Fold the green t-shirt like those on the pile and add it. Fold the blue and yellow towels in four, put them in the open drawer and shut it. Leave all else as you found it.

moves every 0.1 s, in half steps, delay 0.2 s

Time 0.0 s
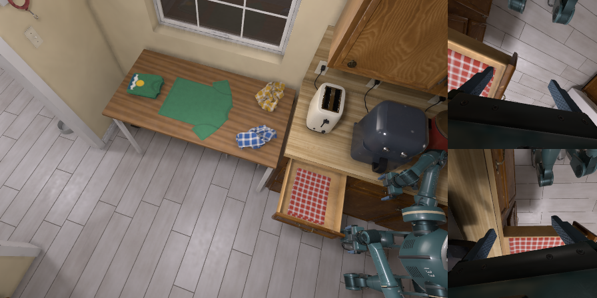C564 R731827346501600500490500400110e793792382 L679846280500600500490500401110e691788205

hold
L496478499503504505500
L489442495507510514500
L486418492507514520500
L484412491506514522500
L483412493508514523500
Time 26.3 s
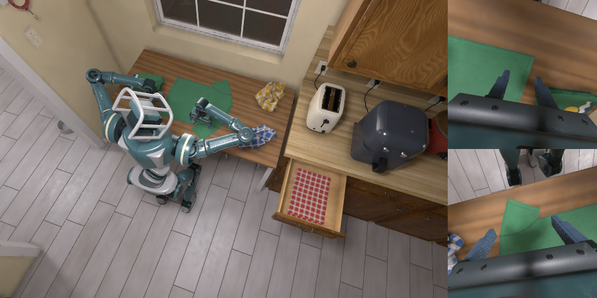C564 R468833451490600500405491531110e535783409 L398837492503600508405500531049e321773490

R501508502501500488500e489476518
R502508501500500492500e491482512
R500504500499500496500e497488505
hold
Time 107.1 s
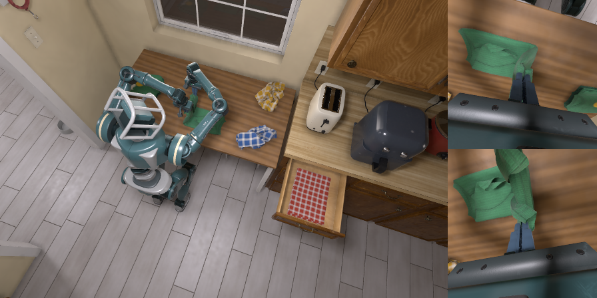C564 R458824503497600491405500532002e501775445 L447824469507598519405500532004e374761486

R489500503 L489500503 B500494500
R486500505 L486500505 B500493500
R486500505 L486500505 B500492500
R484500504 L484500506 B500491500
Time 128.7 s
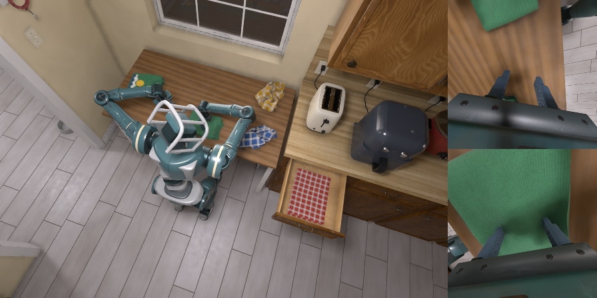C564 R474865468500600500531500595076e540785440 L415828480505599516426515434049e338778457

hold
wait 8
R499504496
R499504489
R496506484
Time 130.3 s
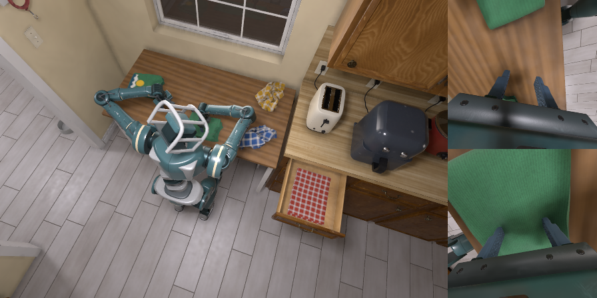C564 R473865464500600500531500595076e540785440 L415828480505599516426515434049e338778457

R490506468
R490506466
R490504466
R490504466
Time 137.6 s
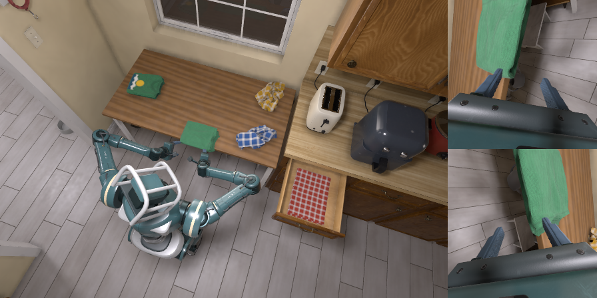C564 R474862409493570571523431569076e543798342 L435862421548569553477569431076e338798405

R510516534509500498500 L518516532
R513504543e495494509 L516504540502500499500
R512498547e493488512 L515498543
R513496545e490486514 L515496545
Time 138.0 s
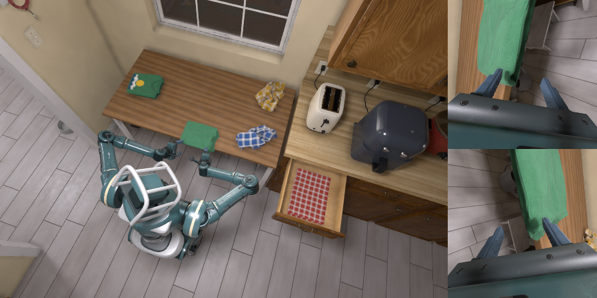C564 R476865416494565576521427565076e541801344 L439865428550565557478573435076e342802406

R513496545 L517496546
R513498543 L516498541
R508500525 L508500525
R504498509
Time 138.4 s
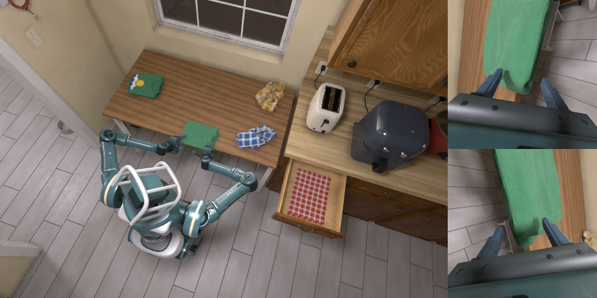C564 R479865426494565575521427565076e539799346 L443865438550565557479573435076e345800407

R500498500
L500500500
hold
hold
R500500500500500500496 L500500500500500500496
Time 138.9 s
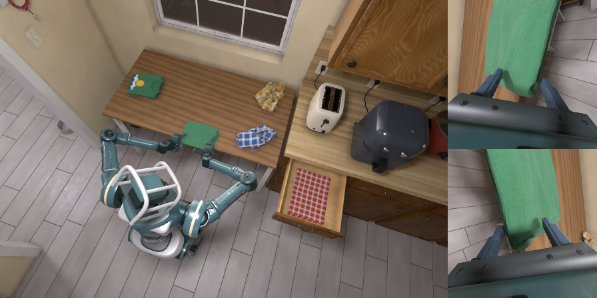C564 R479865427494565576521427565076e539799347 L443865439550565557479573435076e345800407

hold
R500500500500500500496 L500500500500500500496
L500500500500500500496
R500500500500500500496 L500500500500500500496
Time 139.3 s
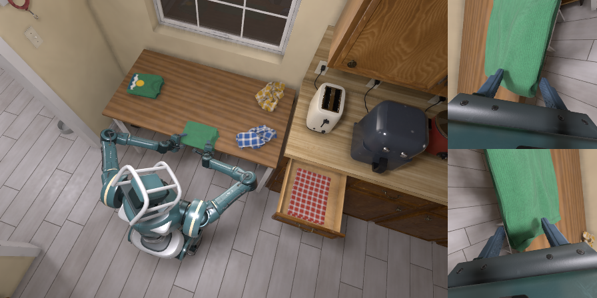C564 R479865427494565576521427565068e539799347 L443865439550565557479573435070e345800407

L500500500500500500495
hold
hold
R500500500500500500496 L500500500500500500496
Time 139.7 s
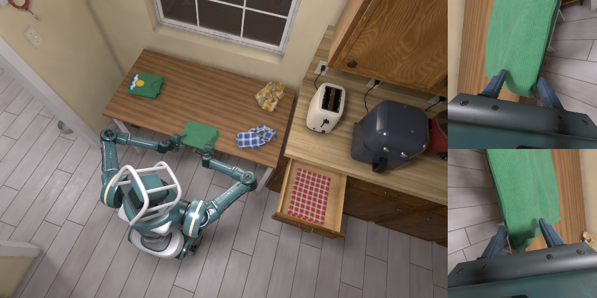C564 R479865427494565576521427565064e539799347 L443865439550565557479573435063e345800407

hold
R500500500500500500496 L500500500500500500496
hold
R500500500500500500496 L500500500500500500496
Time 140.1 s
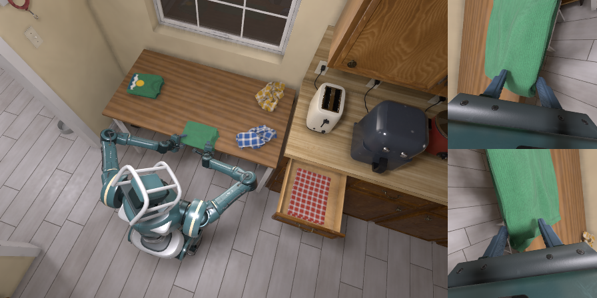C564 R479865427494565576521427565056e539799347 L443865439550565557479573435056e345800407

hold
L500500500500500500497
hold
hold
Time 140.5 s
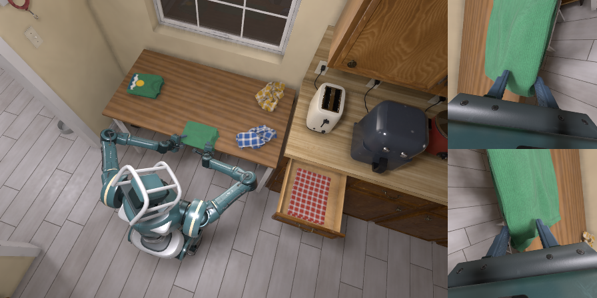C564 R479865427494565576521427565052e539799347 L443865439550565557479573435049e345800407

hold
R500500500500500500496 L500500500500500500496
hold
R500500500500500500496 L500500500500500500496
hold
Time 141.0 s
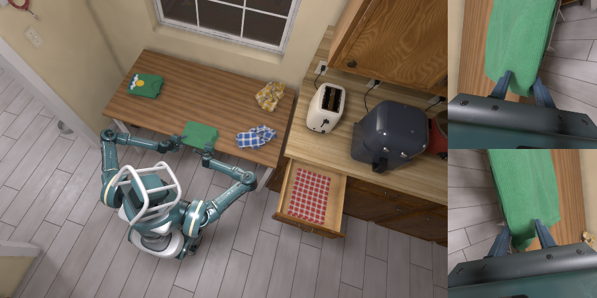C564 R479865427494565575521427565048e539799347 L443865439550565557479573435045e345800407

R500500500500500500496 L500500500500500500497
hold
R500500500500500500497
hold
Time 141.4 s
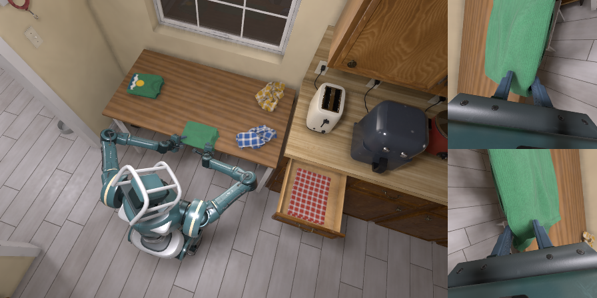C564 R479865427494565575521427565037e539799347 L443865439550565557479573435038e345800407

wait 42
R500500500500500500496 L500500500500500500496
hold
L500500500500500500496
R500500500500500500496 L500500500500500500496
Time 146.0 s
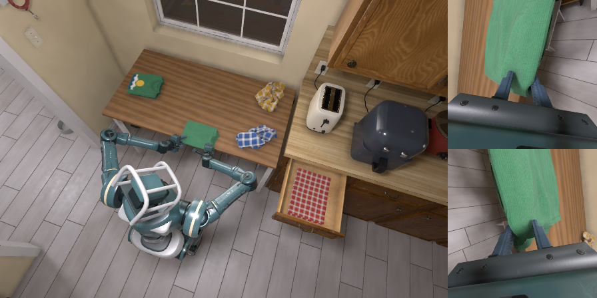C564 R479865427494565575521427565033e539799347 L443865439550565557479573435034e345800407

hold
R500500500500500500496 L500500500500500500496
hold
R500500500500500500497 L500500500500500500497
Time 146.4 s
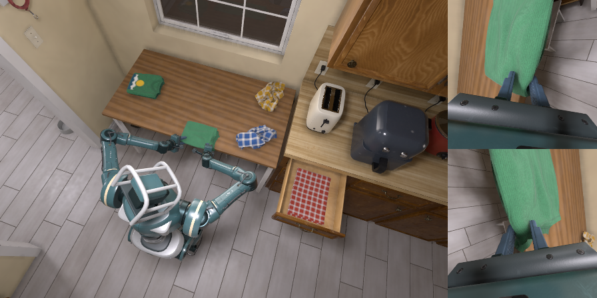C564 R479865427494565575521427565026e539799347 L443865439550565557479573435026e345800407

hold
hold
R500500500500500500496 L500500500500500500496
hold
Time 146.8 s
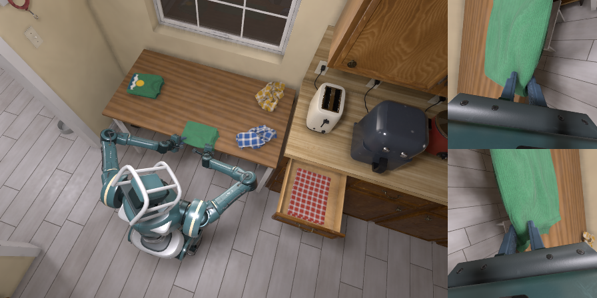C564 R479865427494565575521427565023e539799347 L443865439550565557479573435023e345800407

R500500500500500500496 L500500500500500500496
hold
R500500500500500500497 L500500500500500500497
hold
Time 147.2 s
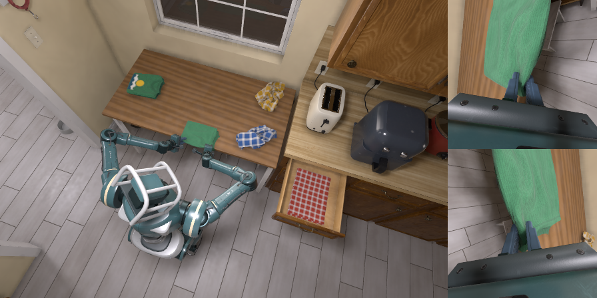C564 R479865427494565575521427565015e539799347 L443865439550565557479573435015e345800407

hold
hold
R500500500500500500497 L499500502500500500497
R500500500500500500506 L499500502500500500497
R500502500500500500506 L500500500500500500497
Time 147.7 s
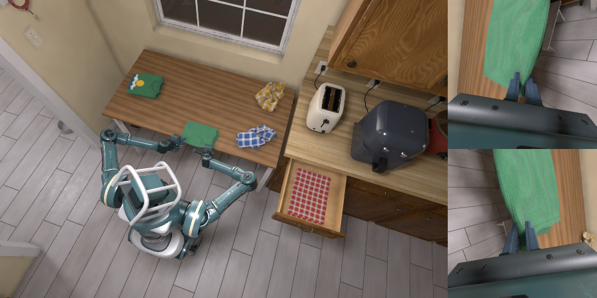C564 R479865427494565576521427565009e539799347 L443865439550565557479573435010e345800407

R500502500500500500506
R500500500500500500506
hold
R502500501500500500506
hold
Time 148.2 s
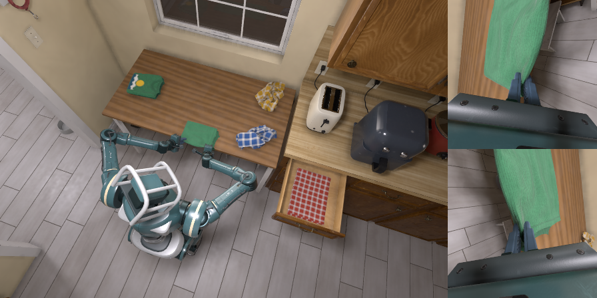C564 R479865427494565576521427565007e539799346 L443865439550565557479573436008e345800407

R500502500
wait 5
R500502500
hold
hold
hold
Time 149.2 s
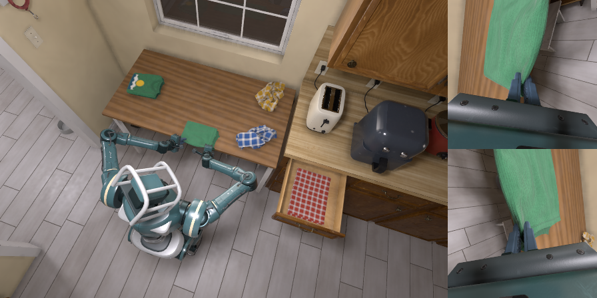C564 R479865427494565576521427565007e539799346 L443865439550565557479573436008e345800407

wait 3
R503482505498500499500 L501484504498498501500e503478503
R504462509496500501500 L502464509495498503500
R504452509494500500500 L504454509495500503500
R502452509494500500500 L504454509493500502497
R502454509493500502500e496456501 L502456509491500502500
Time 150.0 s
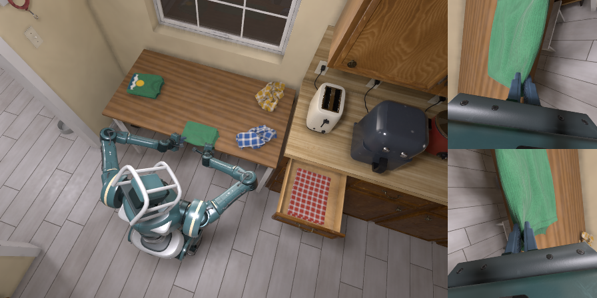C564 R479860428494567574522428566007e540794346 L443860440549567556478572434008e346794408

R502456509491500504500e496452499 L504456509491500502500
R502460509489500503500 L504458509491500504500
R504460509489500503500 L504460507489500503500
R504460509489500503500 L502460509489500503500e505460495
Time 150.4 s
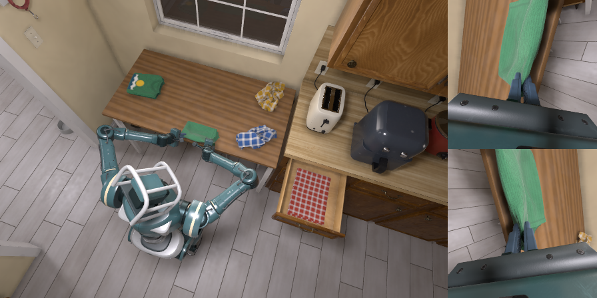C564 R480850430493571570523433570007e539785346 L444851442548571552477567430007e346786407

R502458509489500503500 L502460509489500503500
R502458509489500503500 L502460507489500503500
R502460507489500503500 L503460505488500505500
R501458498488500505500 L501458498486500505500
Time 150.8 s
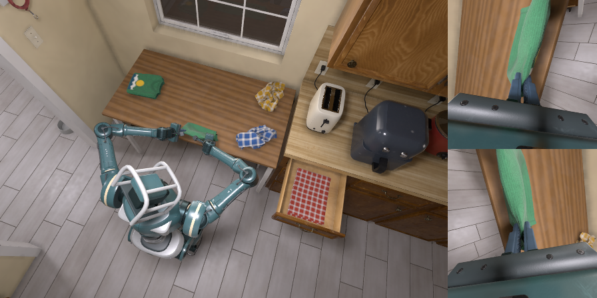C564 R480842432491576564525440576007e537778346 L444842444546576546475560424007e347779406

R497454489486500505500 L497454489486500505500
R494454484486500505500 L494454484486500505500
R494454484486500505500 L494452484486500505500
R496454484484500504500e493474494 L494454484484500504500
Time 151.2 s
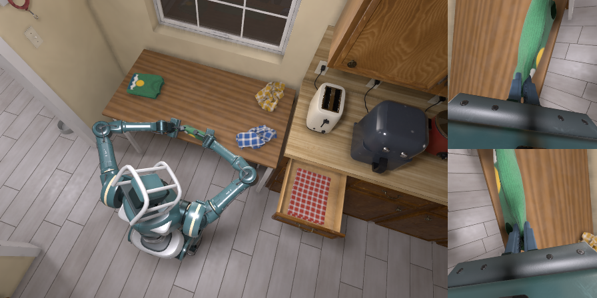C564 R480832431488582556526448581007e537773345 L444832442543582538473552419006e347774405

R494454482484500504500e493474494 L496454484484500504500e502476492
R494454484486500505500e493478496 L496454484486500505500
R493456481486500505500 L495456480486500505500
R491470473489500503500 L491470471489500503500
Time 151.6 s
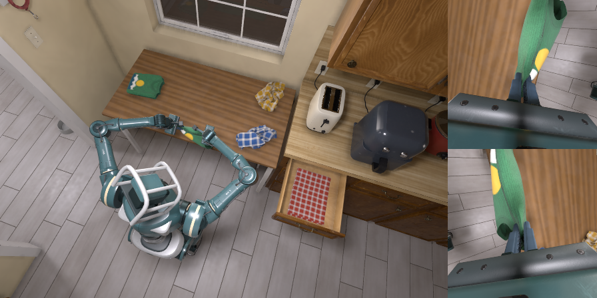C564 R479822427485587547528458586007e535768344 L443822439540587529472542414006e348769403

R488482461493500502500 L488484461493500502500
R487490455495500503500 L487488457496500501500
R487490455495500503500 L487490455496500501500
R485490457496500501500 L485492455495500503500
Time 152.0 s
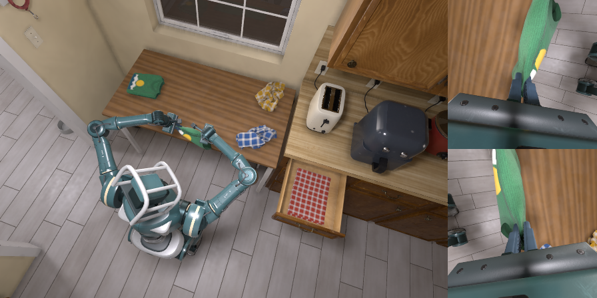C564 R476816419483590541529465589007e536766341 L440816431538590523471535411006e345767402

R485490457496500501500 L485490457495500503500
R485490457494500500500 L487490457496500501500
R487490457493500502500 L487490455496500501500e485486488
R487492457 L487490457495500503500
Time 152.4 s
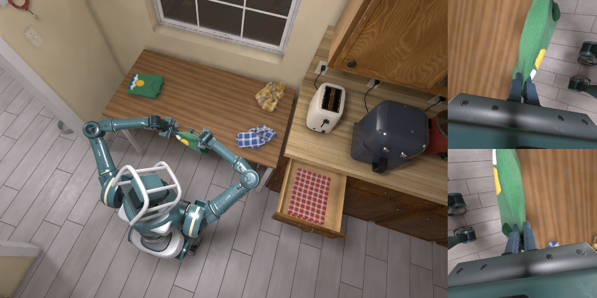C564 R474814411482591539529467590007e538764337 L438814423537591520471532410006e342765400

R485490455496500501500 L487490455493500502500
R485490457496500501500 L487490455
R485490457495500503500e500486484 L485490457496500501500
R485490457493500502500 L485490457495502503500
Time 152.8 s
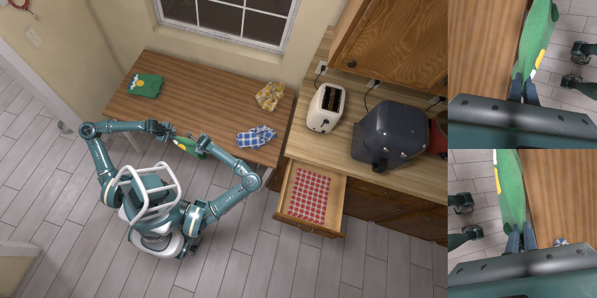C564 R470812401481592535530471591007e539762334 L435812413536592517471529409006e339763397

R486490459 L488490460495502503500
R492494475 L492494475496500501500
R498498491
L501500498
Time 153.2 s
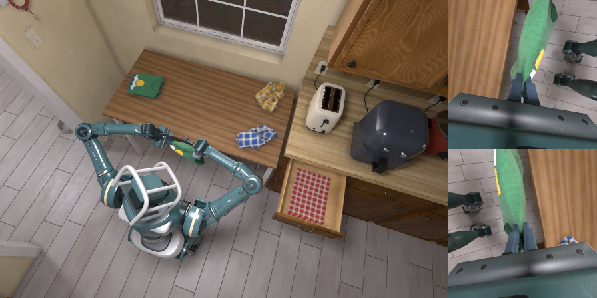C564 R467810393481592533530474592007e539760331 L432810404535593514470526408006e337762395

hold
hold
hold
hold
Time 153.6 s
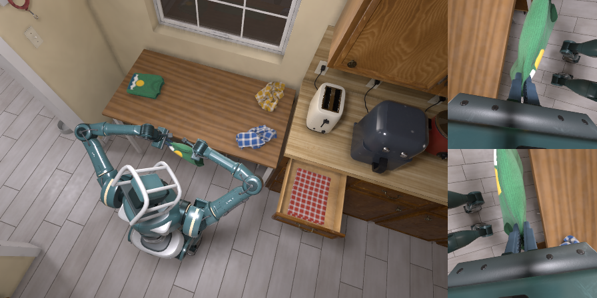C564 R467810392481593533530474592007e540760331 L432810404535593514470525408006e337762395

hold
hold
hold
hold
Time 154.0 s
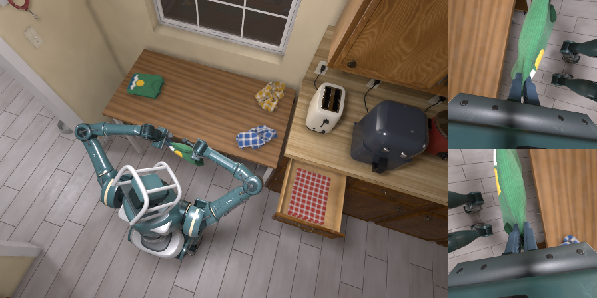C564 R467810392481593533530474592007e540760331 L432810404535593514470525408006e337762395

hold
hold
hold
hold
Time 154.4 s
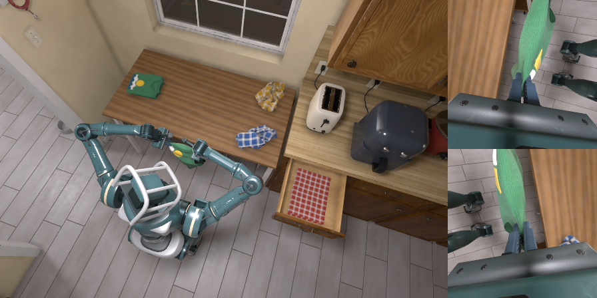C564 R467810392481593533530474592007e540760331 L432810404535593514470525408006e337762395

hold
hold
hold
hold
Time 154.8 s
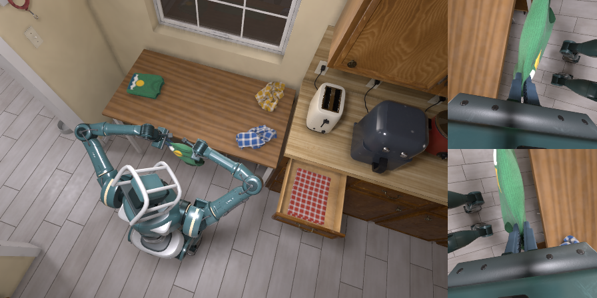C564 R467810392481593533530474592007e540760331 L432810404535593514470525408006e337762395

hold
hold
hold
hold
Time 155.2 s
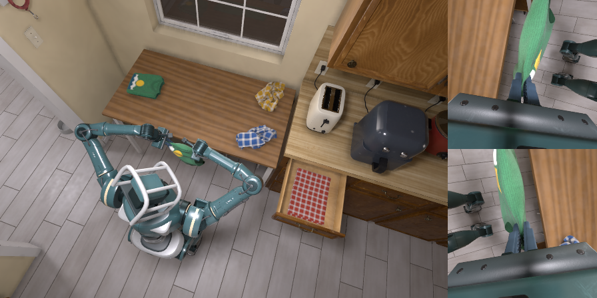C564 R467810392481593533530474592007e540760331 L432810404535593514470525408006e337762395

hold
hold
hold
hold
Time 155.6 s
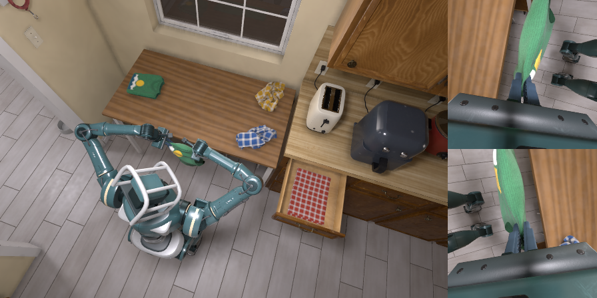C564 R467810392481593533530474592007e540760331 L432810404535593514470525408006e337762395

hold
hold
hold
hold
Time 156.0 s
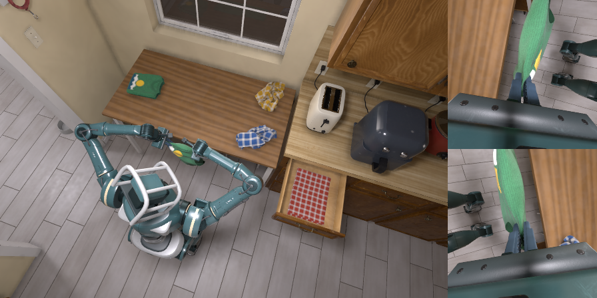C564 R467810392481593533530474592007e540760331 L432810404535593514470525408006e337762395

hold
hold
hold
hold
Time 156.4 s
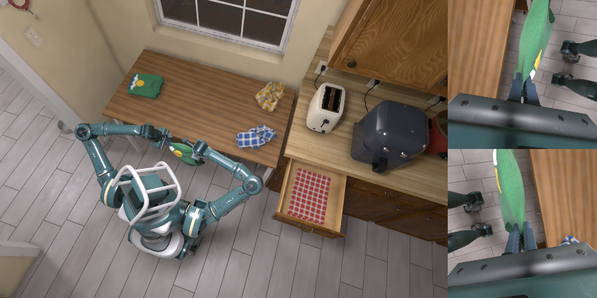C564 R467810392481593533530474592007e540760331 L432810404535593514470525408006e337762395

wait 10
B502501500
B505504501
B508508502
B511511503
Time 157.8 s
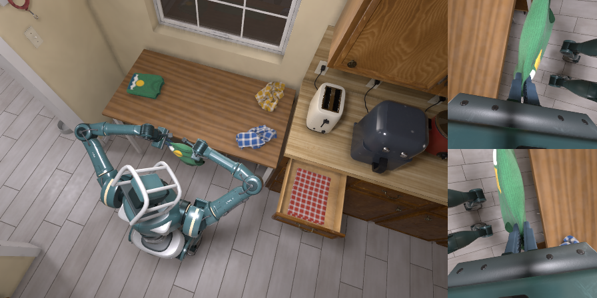C564 R467810393480592533530474592007e539760332 L431810405535593514470525408006e336762396

B515515503
B518518504
B521521505
B524524505
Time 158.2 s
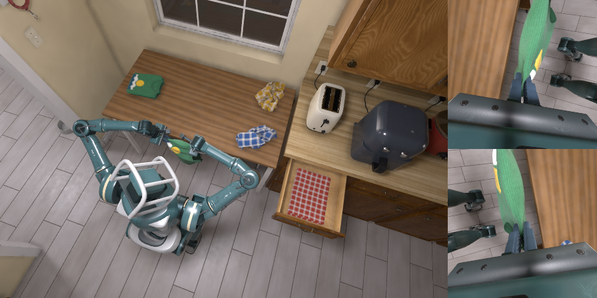C564 R462810401480592532529474592007e535760341 L427810413535593514471525408006e331762403

B527527506
B529529506
B531531507
B533533507
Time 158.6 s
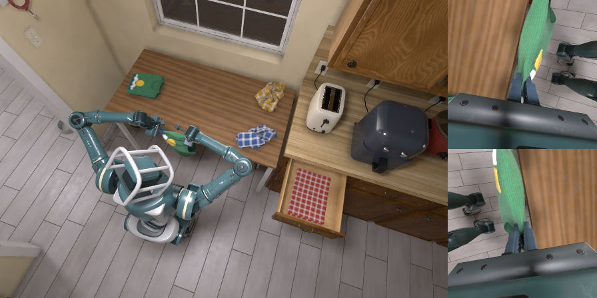C564 R452810418480592532527474593007e527760357 L416810429535593515473525407006e322762416

B535535508
B537537508
B538538509
B539539509
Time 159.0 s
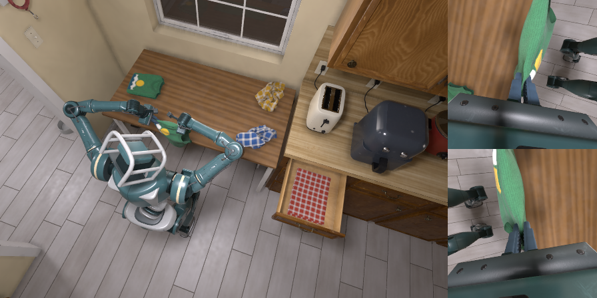C564 R441810436479593532525474593007e516760378 L405810446534593516475525407006e310762432

B539539509
B539539508
L500500500 B539540509
B539539509
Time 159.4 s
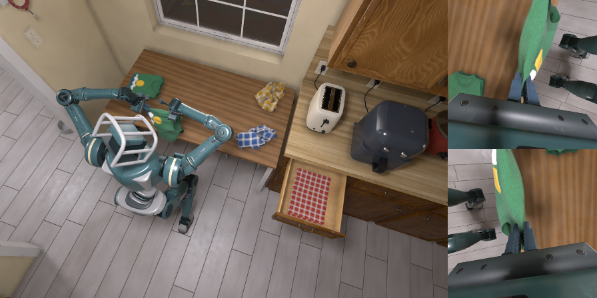C564 R427810458478593531523474594007e503760402 L390810467534593517477525406006e296762451

B538538509
B537537508
B536536508
B535535507
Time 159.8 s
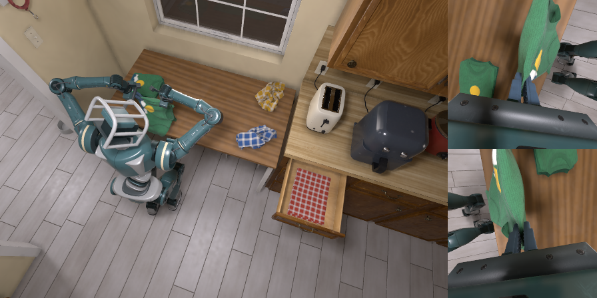C564 R410810481477593530520474594007e490760425 L373810489533593518480525405006e281762468

B533533507
B530531507
B528528507
B525525506
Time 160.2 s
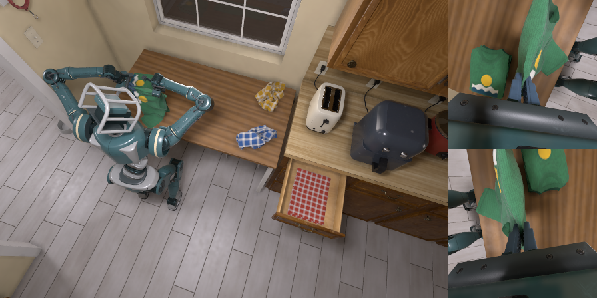C564 R398810497477593530518474595007e478760445 L361810504533593518482525405006e268762483

B523522505
B520519504
B517517503
B513514503
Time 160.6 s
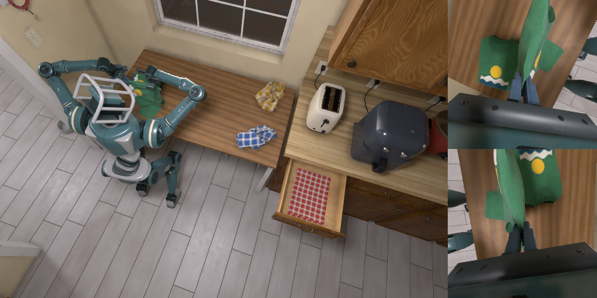C564 R389810509476593529517474595007e469760458 L352810516533593519483525405006e259762494

B510510502
B506506502
hold
hold
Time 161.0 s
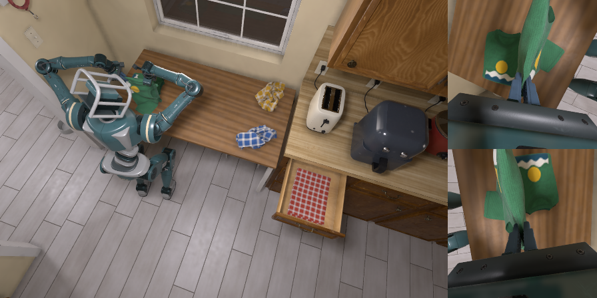C564 R385810515476593529516474595007e465760464 L347810521533593519484525405006e255762498

hold
hold
hold
hold
